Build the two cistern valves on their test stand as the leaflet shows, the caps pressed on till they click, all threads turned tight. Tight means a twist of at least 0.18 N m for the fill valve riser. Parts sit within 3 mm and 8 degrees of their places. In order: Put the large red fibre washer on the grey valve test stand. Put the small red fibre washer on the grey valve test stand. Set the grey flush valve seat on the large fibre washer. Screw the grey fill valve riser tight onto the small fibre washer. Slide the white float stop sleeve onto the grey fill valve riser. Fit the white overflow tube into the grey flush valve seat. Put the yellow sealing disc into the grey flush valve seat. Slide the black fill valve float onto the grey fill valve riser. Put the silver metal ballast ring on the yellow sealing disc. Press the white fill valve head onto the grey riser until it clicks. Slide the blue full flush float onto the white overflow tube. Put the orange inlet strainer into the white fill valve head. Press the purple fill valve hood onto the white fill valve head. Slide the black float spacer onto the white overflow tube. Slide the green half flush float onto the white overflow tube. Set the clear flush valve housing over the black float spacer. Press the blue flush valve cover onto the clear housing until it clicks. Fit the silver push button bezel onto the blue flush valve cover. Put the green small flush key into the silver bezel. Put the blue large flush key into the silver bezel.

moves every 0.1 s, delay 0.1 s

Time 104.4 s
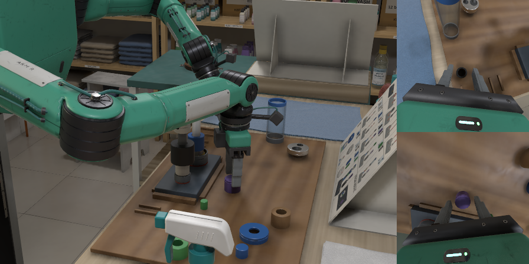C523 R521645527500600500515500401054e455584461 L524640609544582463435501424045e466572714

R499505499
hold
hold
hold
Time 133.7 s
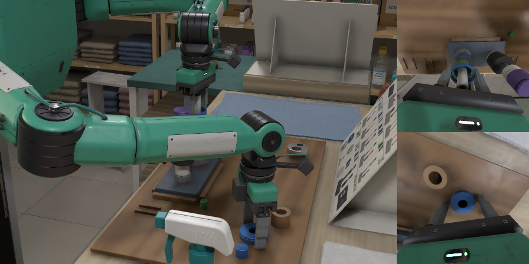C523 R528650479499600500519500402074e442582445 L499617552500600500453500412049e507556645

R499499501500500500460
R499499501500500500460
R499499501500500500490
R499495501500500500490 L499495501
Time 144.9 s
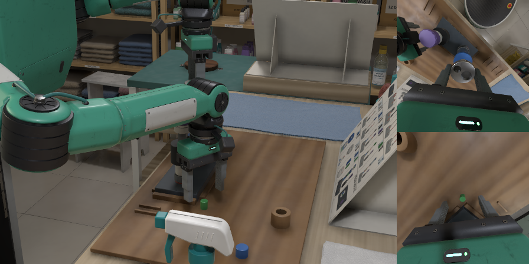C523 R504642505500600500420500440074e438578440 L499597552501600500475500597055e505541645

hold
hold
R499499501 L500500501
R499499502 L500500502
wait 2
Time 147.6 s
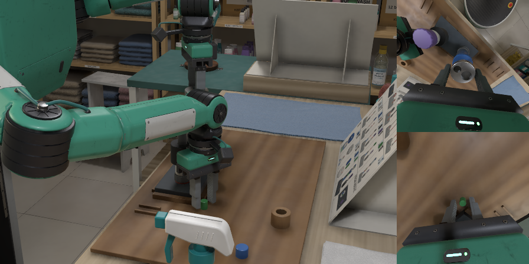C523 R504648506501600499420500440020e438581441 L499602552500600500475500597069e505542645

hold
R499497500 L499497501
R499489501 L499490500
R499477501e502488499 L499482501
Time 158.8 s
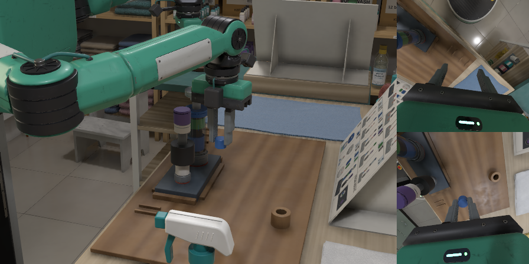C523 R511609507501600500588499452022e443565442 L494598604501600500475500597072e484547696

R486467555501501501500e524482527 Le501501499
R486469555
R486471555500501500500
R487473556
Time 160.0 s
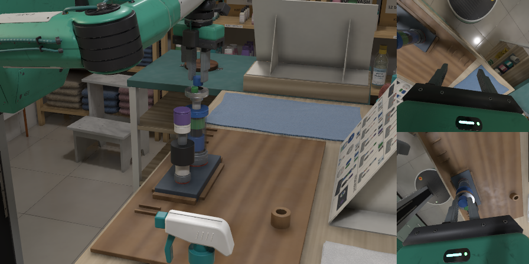C523 R501594555500600500587500450022e462549471 L494598604501600500475500597072e484546696

hold
hold
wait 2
R499499498
hold
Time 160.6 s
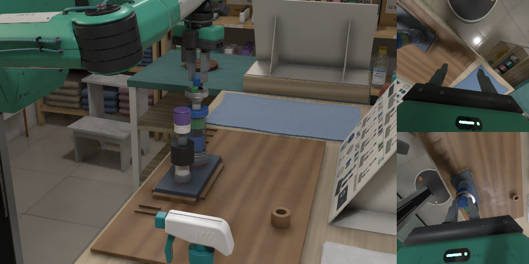C523 R500594555500600500587500450022e462549471 L494598604501600500475500597072e484546696

hold
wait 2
R498500499
R498502499
R499504499
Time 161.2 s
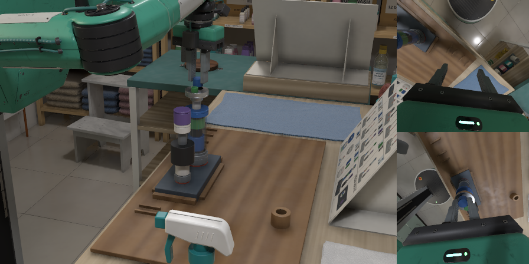C523 R500594555500600500587500450022e462549471 L494598604501600500475500597072e484546696

R499504499
R499504499
R498505499
R498505499
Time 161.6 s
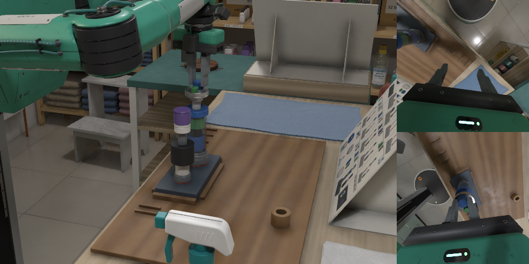C523 R501596555500600500587500450022e462551470 L494598604501600500475500597072e484546696

R498504499
hold
hold
R499499499500500500538
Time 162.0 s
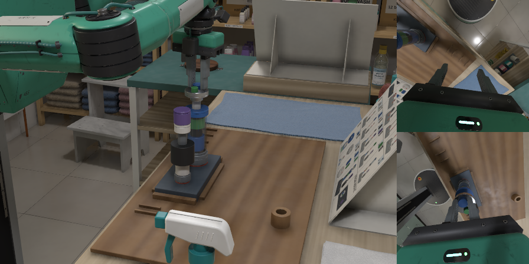C523 R500598555500600500587500450022e462552470 L494598604501600500475500597072e484546696

hold
R499498499
R498497499
R498492498
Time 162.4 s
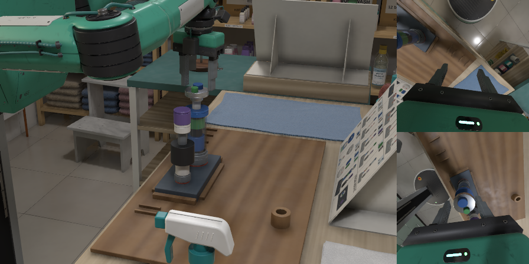C523 R501597555500600500587500450060e462551470 L494598604501600500475500597072e484547696

R496487494
R492483480
R487483463
R483487448
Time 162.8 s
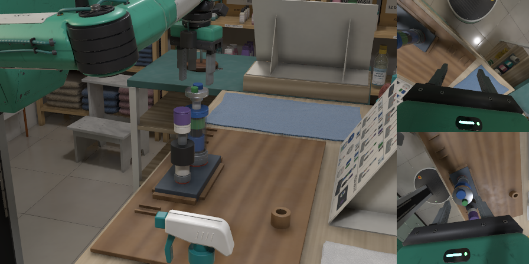C523 R499592549500600500587500450060e460549467 L494598604501600500475500597072e484546696

R481492441
R480495440
R480498441499500500500
R480501441
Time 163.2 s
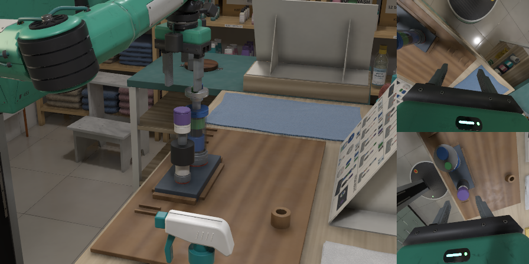C523 R492589525501600501587500450060e447549448 L494598604501600500475500597072e484546696

R481503441
R481505440e453505464
R481508441
R482511447
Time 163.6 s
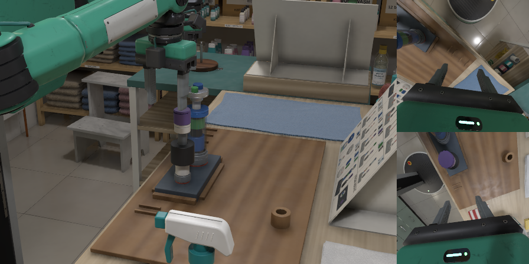C523 R484591500501600500587499450060e429552431 L494598604501600500475500597072e484547696

R484514455
R490514469
R494512484
R497507495
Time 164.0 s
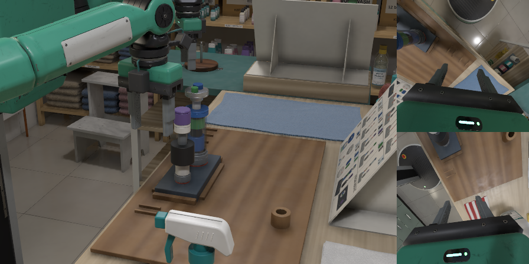C523 R479597483500600500587500450060e412556421 L494598604501600500475500597072e484547696

hold
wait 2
R499499500
hold
R499499501
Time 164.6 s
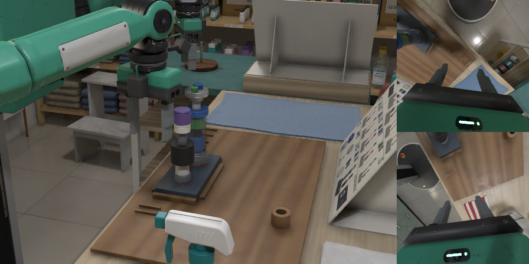C523 R479598482500600500587500450060e410557421 L494598604501600500475500597072e484547696

hold
R499499501
hold
hold
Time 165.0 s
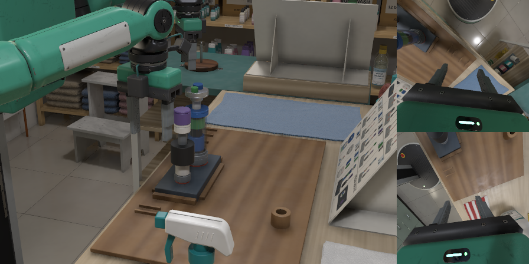C523 R479598483500600500587500450060e411557421 L494598604501600500475500597072e484546696

hold
hold
hold
hold
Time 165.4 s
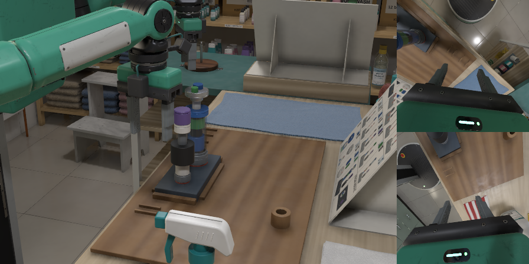C523 R479598483500600500587500450060e411557421 L494598604501600500475500597072e484546696

hold
hold
hold
hold
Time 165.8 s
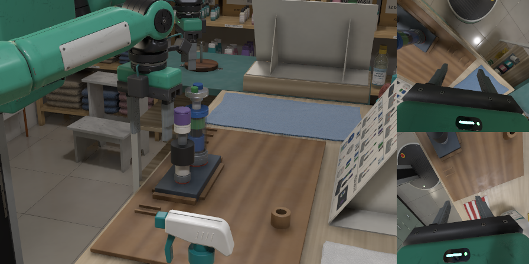C523 R479598483500600500587500450060e411557421 L494598604501600500475500597072e484546696

done
